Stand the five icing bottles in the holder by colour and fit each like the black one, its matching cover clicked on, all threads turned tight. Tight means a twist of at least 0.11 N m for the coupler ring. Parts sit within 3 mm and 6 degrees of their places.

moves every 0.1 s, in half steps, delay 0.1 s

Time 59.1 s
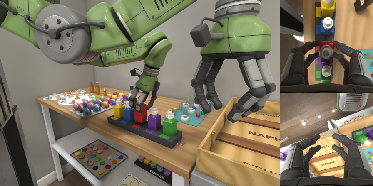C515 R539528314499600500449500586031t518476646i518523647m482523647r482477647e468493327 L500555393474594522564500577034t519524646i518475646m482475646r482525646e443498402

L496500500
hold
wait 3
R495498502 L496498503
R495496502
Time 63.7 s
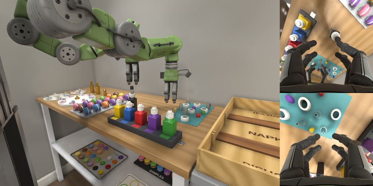C515 R537560426500600499475498403031t518476646i518523647m482523647r482477647e487491368 L491534440499600500508500600052t519534646i518466646m482466646r482534646e421498420

R497526505503496499500
R499512497503498499500
hold
hold
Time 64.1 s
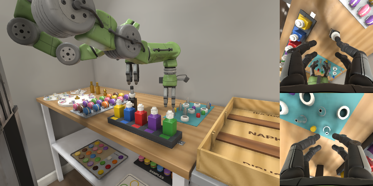C515 R537563426500600500477500403031t518476646i518523647m482523647r482477647e487493368 L491534439499600500508500600052t519534646i518466646m482466646r482534646e421498420

hold
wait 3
R500498496 L500498496
hold
hold
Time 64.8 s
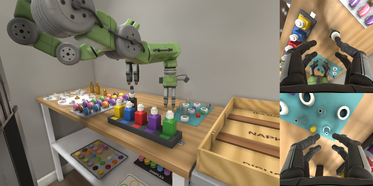C515 R537563426500600500477500403031t518476646i518523647m482523647r482477647e487493368 L491534439499600500508500600052t519534646i518466646m482466646r482534646e422498420

hold
R498506499t500502500i500497500m500497500r500503500e502516501
R498514499t500504500i500495500m500495500r500505500e502518501
R496524498i500495500m500495500r500505500e502514501
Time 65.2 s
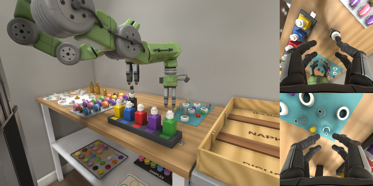C515 R537565426500600500477500403029t518477646i518522647m482522647r482478647e487495368 L491534439500600500508500600052t519534646i518466646m482466646r482534646e422498420

R498526499t500504500i500495500m500495500r500505500e504504502
R497528496t500504500i500495500m500495500r500505500e504504502
R499520497t500504500i500495500m500495500r500505500
R501512498t500504500i500495500m500495500r500505500
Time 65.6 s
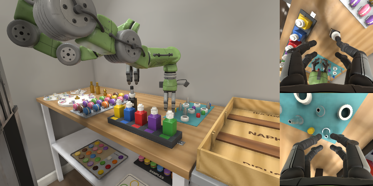C515 R537570426500600500477500403018t518483646i518516647m482516647r482484647e487496368 L491534439499600500508500600052t519534646i518466646m482466646r482534646e422498420

R498506499t500504500i500495500m500495500r500505500
R498502499t500504501i500495500m500495500r500505500
Rt500502501i500499500m500495500r500505500
Rt500499500m500495500r500505500
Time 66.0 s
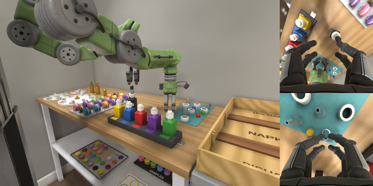C515 R537571426500600500477500403011t518486647i518513647m482511647r482489647e487496369 L491534439499600500508500600052t519534646i518466646m482466646r482534646e422498420

Rm500495500r500505500
Rt500504499i500495499m500498499r500502499
Rt500508498i500490497m500494497r500506497
Rt500510497i500487495m500491495r500509495
hold
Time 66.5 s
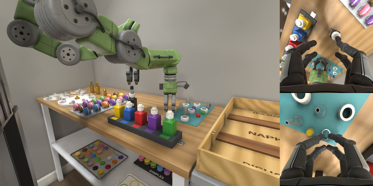C515 R537571426500600500477500403009t518487647i518512647m482506646r482494646e487496369 L491534439499600500508500600052t519534646i518466646m482466646r482534646e422498420

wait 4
R499496497
R497482496
R498460495500502500500
R494426486500504500500
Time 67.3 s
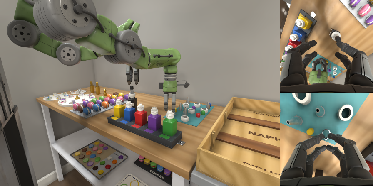C515 R537568426500600500477500403009t518487647i518512647m482506646r482494646e486496368 L492534439499600500508500600052t519534646i518466646m482466646r482534646e422498420

R490400470500508500500
R484394447500516500500
R478402424500522500500
R471424402499528502500
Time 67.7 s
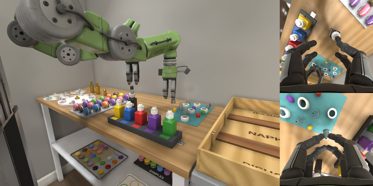C515 R534548416501600501467501406009t518487647i518512647m482506646r482494646e481493359 L491534439499600500508500600052t519534646i518466646m482466646r482534646e422498420

R467444387499534502500
R465464377499536502500
R463472377497536501500
R465484382496534503500
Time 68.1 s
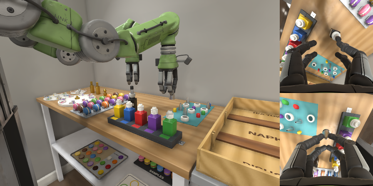C515 R527539392501600502445502416009t518487647i518512647m482506646r482494646e469494343 L491534439499600500508500600052t519534646i518466646m482466646r482534646e422498420

R468494394496532503500
R476508423497524501500
R485516454497514501500
R493516479
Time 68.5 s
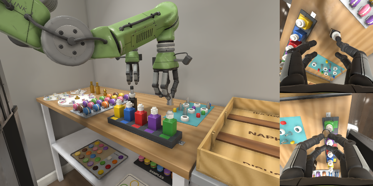C515 R523539376501600501432501427009t518487647i518512647m482506646r482494646e460495334 L491534439499600500508500600052t519534646i518466646m482466646r482534646e422498420

R497510492499502502500
hold
hold
hold
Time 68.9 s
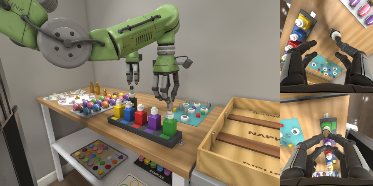C515 R523541375500600501431501427009t518487647i518512647m482506646r482494646e460496334 L492534439499600500508500600052t519534646i518466646m482466646r482534646e422498420

hold
R496508498498500499500
R496518498
R498522499e500522500
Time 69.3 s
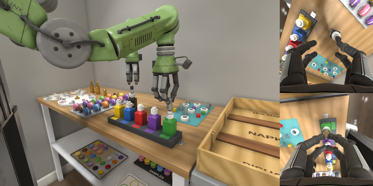C515 R522542375500600500431500427009t518487647i518512647m482506646r482494646e459496334 L491534439499600500508500600052t519534646i518466646m482466646r482534646e422498420

R498520499e500522500
R498514499e500514500
R498506499
hold
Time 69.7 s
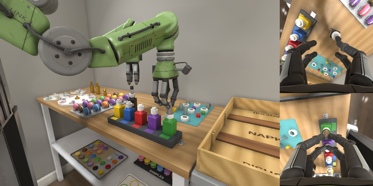C515 R522546375500600500431500427009t518487647i518512647m482506646r482494646e459500334 L492534439499600500508500600052t519534646i518466646m482466646r482534646e422498420

hold
Rt500507498i500491497m500494498r500506498
R498498499t500502499i500497499m500498499r500502499
Rt500499500i500501500m500501500r500499500
R498496499t500498500i500501500m500501500r500499500
R496496498t500498500i500502500m500502500r500498500
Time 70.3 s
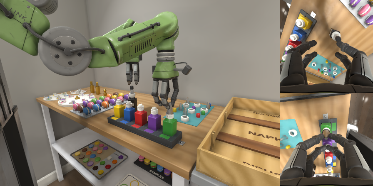C515 R523546375500600500431500427012t518486647i518514648m482507646r482493646e459499334 L492534439499600500508500600052t519534646i518466646m482466646r482534646e422498420

R496492498t500498500i500502500m500502500r500498500
R498484499t500495500i500505500m500507500r500493500
R500474500t500490499i500510499m500514500r500486500
R501468503498496499500t500487499i500513499m500518500r500482500
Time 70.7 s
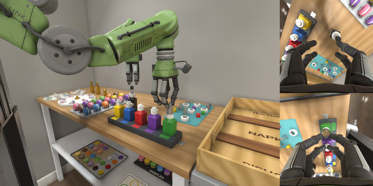C515 R522543375500600500431500427019t518482647i518517648m482511646r482489646e460498334 L491534439499600500508500600052t519534646i518466646m482466646r482534646e422498420

R508466511498490499500t500492499i500510499
R526468533500470500500t500496500m500509501r500491501
R546474556500446500500i500502500e557482542
R563486576500426500500
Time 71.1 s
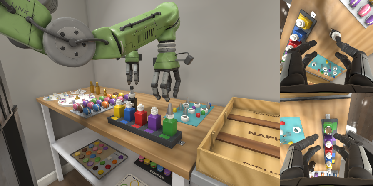C515 R526537379501600499443500418040t518472646i518528646m482527646r482473646e467494339 L491534439499600500508500600052t519534646i518466646m482466646r482534646e422498420

R572502588500418500500
R573520590503414499500
R571538587503416499500
R561560575503426499500
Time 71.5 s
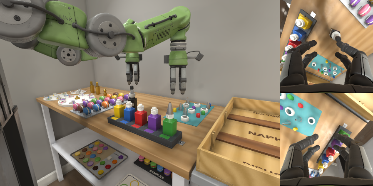C515 R541539397500600499497499400040t518472647i518528647m482528647r482472647e483490353 L492534439499600500508500600052t519534646i518466646m482466646r482534646e422499420

R550580561504438497500
R533594541504458497500
R520592523504476497500
R508574511504488497500
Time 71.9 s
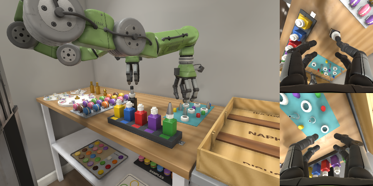C515 R550555409499600499535499406040t518472647i518528647m482528647r482472647e491492361 L492534439499600500508500600052t519534646i518466646m482466646r482534646e422498420

R503550504
R498528499
R498512499
hold
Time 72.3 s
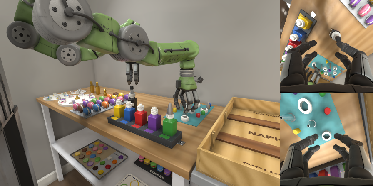C515 R551565410500600500538500408040t518472647i518528647m482528647r482472647e492495361 L491534439499600500508500600052t519534646i518466646m482466646r482534646e422498420

R498500499
hold
hold
R498508499t500503500i500497500m500497500r500503500
R496518498t500505500i500495500m500494500r500506500
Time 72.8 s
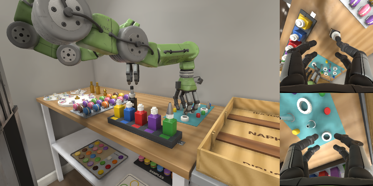C515 R551565410500600501538500408040t518472647i518528647m482528647r482472647e492495361 L492534439499600500508500600052t519534646i518466646m482466646r482534646e422498420

R496530498t500505500i500495500
R499536497t500505500i500495500m500494500r500506500
R499534497t500505500i500495500m500494500r500506500
R498528499t500505500i500495500m500494500r500506500
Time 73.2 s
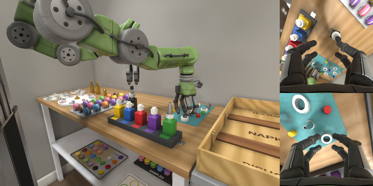C515 R551572410500600500538500408028t518478647i518523647m482521647r482479647e492497361 L491534439499600500508500600052t519534646i518466646m482466646r482534646e422498420

R498518499t500505500i500495500m500494500r500506500
R498510499t500505500i500495500m500494500r500506500
Rt500505500i500495500m500494500r500506500
Rt500499500i500495500m500499500r500501500
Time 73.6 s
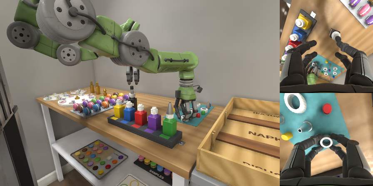C515 R551575410500600500538500408017t518484647i518517647m482516647r482485647e492498361 L492534439499600500508500600052t519534646i518466646m482466646r482534646e422498420

Rt500502499i500496499m500495498r500505498
Rt500506497i500491496m500489495r500510495
Rt500511495i500487494m500485493r500516493
Rt500511495i500486494m500484493r500516493
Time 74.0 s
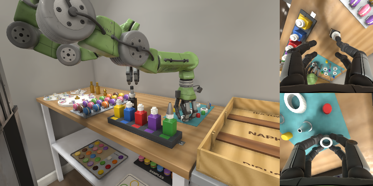C515 R551576409500600500538500408014t519484646i518515646m482514646r482486647e492498361 L491534439499600500508500600052t519534646i518466646m482466646r482534646e422498420

Rt500510496i500487495m500485494
hold
R498496499t499506499i500492497m500490497r500510497
R498482499
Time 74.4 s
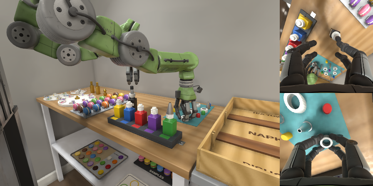C515 R551575410500600500538500408013t519486646i518515646m482513646r482487646e492498361 L491534439499600500508500600052t519534646i518466646m482466646r482534646e422498420

R498460499r500511496
R496424498498498499500t500507497m500490496
R495396493
R483384476500494500500t500508497i500489496m500487495r500513495
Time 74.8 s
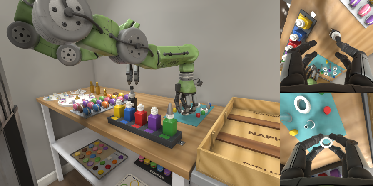C515 R551562409501600500539500408013t519486646i518515646m482514647r482486647e491495360 L492534439499600500508500600052t519534646i518466646m482466646r482534646e422498420

R469386455499490502500t499509496i500487495m500486494r500515494
R452404431499484502500i500486494m500485493
R442422415499480502500m500485494
R434444404496476503500
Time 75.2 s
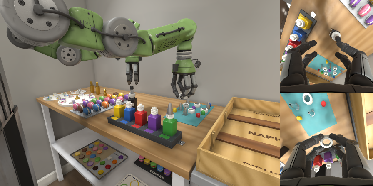C515 R543542397501600501548500412013t519486646i518515646m482513646r482487647e481491350 L491534439499600500508500600052t519534646i518466646m482466646r482534646e422498420

R431456401496476503500i500487495e430500438
R431472401496476503500e431518441
R437486411496478503500
R454502435496484503500
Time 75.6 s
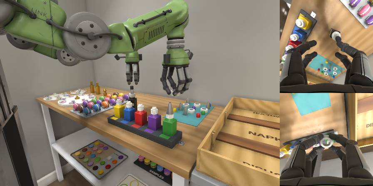C515 R530535377501600501562500421013t519486646i518515646m482513646r482487647e466493338 L491534439499600500508500600052t519534646i518466646m482466646r482534646e422499420

R471514459497490501500
R485516481
R493510492499498502500t500506498i500492497m500490496r500510496
hold
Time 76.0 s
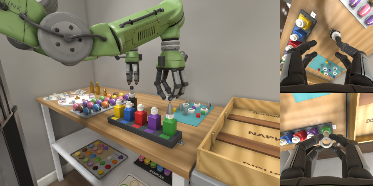C515 R526538372501600500566500424013t519486646i518515646m482513646r482487647e461493334 L492534439499600500508500600052t519534646i518466646m482466646r482534646e422499420

R498500499
Ri500491497
hold
R496502498500498500500
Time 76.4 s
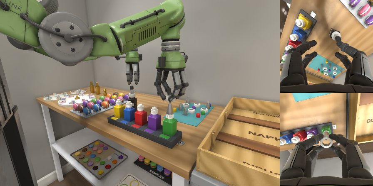C515 R526538372500600500566500425013t519486646i518515646m482513646r482487647e461493334 L492534439499600500508500600052t519534646i518466646m482466646r482534646e422499420

R496512498500490500500
R496524498500484500500
R496540500500484500500
R498550499500490500500
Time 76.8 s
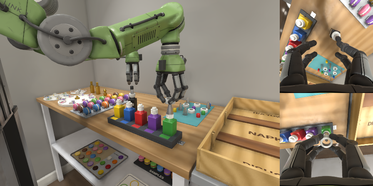C515 R526543372500600500572500431013t519486646i518515646m482513646r482487647e460495334 L492534439499600500508500600052t519534646i518466646m482466646r482534646e422499420

R498546499
R498536499
R498522499
R498510499
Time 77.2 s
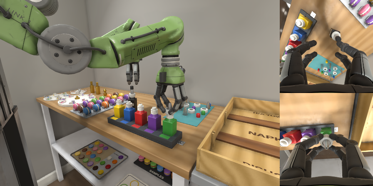C515 R526551372500600500573500432013t519486646i518515646m482514646r482487646e460499334 L492534439499600500508500600052t519534646i518466646m482466646r482534646e422499420

Ri501490497m501489496r501511496
Rt499508497i501489496m501488495r501513495
Rt499509497i501487495m501486495r501514494
Rt499509496m501485494r501515493
R498502499500504500500t499512495i501483493m501482492r501518492
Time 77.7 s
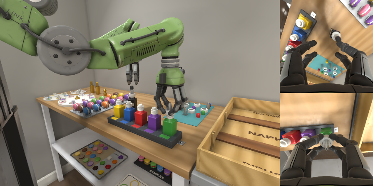C515 R526551372500600500573500432013t519486646i518515646m482513646r482487646e460499334 L491534439499600500508500600052t519534646i518466646m482466646r482534646e422499420

R498502499500522500500t499518491i501474487m501473486r501527486
R498502499500548500500t500520490i501470484m501469483r501530483
R498502499500582500500m501469483r501530483
R498502499500610500500t499520490i501471485m501470483r501530483
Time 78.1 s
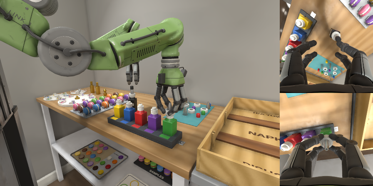C515 R526551372500600500556500417011t519487645i518514645m482512646r482488646e460501334 L491534439499600500508500600052t519534646i518466646m482466646r482534646e422499420

R498502499500622500500i501471485m501471484r501530483
R498502499500626500500
R498502499500626500500
R498502499499626502500
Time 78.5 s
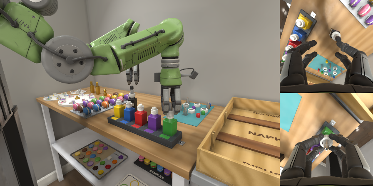C515 R526551372500600500475500403011t519487645i518514645m482512646r482488646e461505334 L491534439499600500508500600052t519534646i518466646m482466646r482534646e422499420

R499502497499626502500
R499500497500626500500
R499502497500626500500
R496502498500624500500
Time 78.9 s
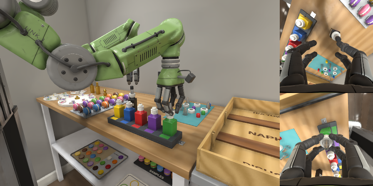C515 R526551372500600500409500458011t519487645i518514645m482512646r482488646e462509335 L492534439499600500508500600052t519534646i518466646m482466646r482534646e422499420

R496502498500624500500e504514502 Le500498500
R498502499500624500500e502502501
R498502499502626501500
R496502498502626501500e502502501
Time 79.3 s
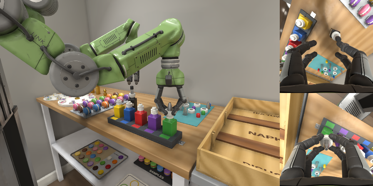C515 R526551372500600500410500543011t519487645i518514645m482512646r482488646e462511335 L491534439499600500509500600052t519534646i518466646m482466646r482534646e422498420

R496502498499624502500
R498502499499624502500e504502502
R498502499500624500500i501471484m501471484r501530483e500502500
R496500498500624500500i501471484m501471484r501530483e498500499
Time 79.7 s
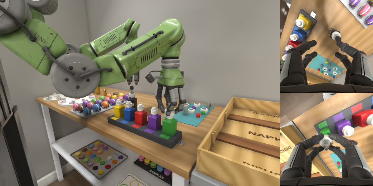C515 R526551372500600500476500597011t519487645i518514645m482512646r482488646e462512335 L492534439499600500508500600052t519534646i518466646m482466646r482534646e422498420

R496500498500624500500i501471484m501471484r501530483e498500499
R496502498502624501500i501471484m501471484r501530483
R498502499502624501500i501471484m501471484r501530483e502506501
R498502499500624500500i501471484m501471484r501530483e502500501
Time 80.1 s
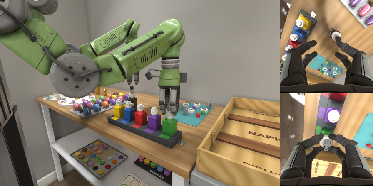C515 R526551372500600500560500580011t519487645i518514645m482512646r482488646e463513335 L491534439499600500508500600052t519534646i518466646m482466646r482534646e422498420

R497500501500624500500i501471484m501471484r501530483e500496500
R497500501500626500500i501471484m501471484r501530483
R497502501500624500500i501471484m501471484r501530483
R498502499500616500500i502471484m502471484r502530483
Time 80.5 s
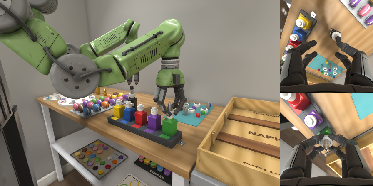C515 R526551372500600500600500504011t519487645i518514645m482512646r482488646e463514335 L491534439499600500508500600052t519534646i518466646m482466646r482534646e422498420

R498500499500574500500i502471484m502471484r502530483
R498500499500532500500i502471484m502471484r502530483
Ri502471484m502471484r502530483
Ri502471484m502471484r502530483
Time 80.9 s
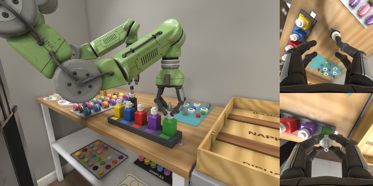C515 R526551372500600500592500461011t519487645i518514645m482512646r482488646e463515335 L492534439499600500508500600052t519534646i518466646m482466646r482534646e422498420

Rt499515493i501477489m501478489r501523488
Rt500505498i500492497m500492497r500508497
R499498502501496498500t500499500i500501500m500501500r500499500
Rt500499500i500501500m500501500r500499500
R500498500500492500500t500498500i500501500m500501500r500499500
